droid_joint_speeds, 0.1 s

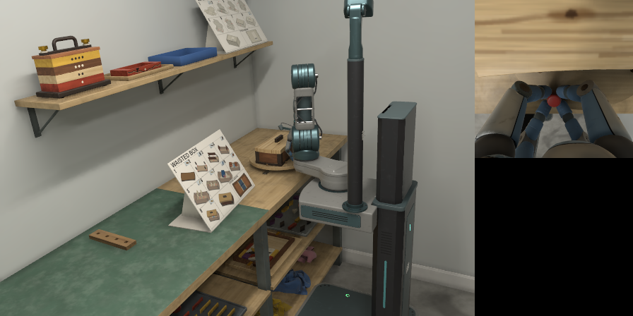R joints 18 48 -12 146 -9 42 75, 346 -236 59, 12 0 -99, -70 -71 -9, 18, tips 0 -18 157, 19 0 157, 0 19 157, -18 0 157. Torso joints 578. Base. Camera -495 1549 817, 52 -78 -35, -85 -52 -9

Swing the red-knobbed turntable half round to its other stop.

[0.14, -0.07, 0.07, -0.07, -0.02, 0.04, -0.32, 0.98, 0.000, 0.000, 0.000, 0.000, 0.000, 0.000, 0.000, 0.000, 0.000, 0.000, 0.000, 0.000, 0.001, 0.000, 0.000, 0.00]
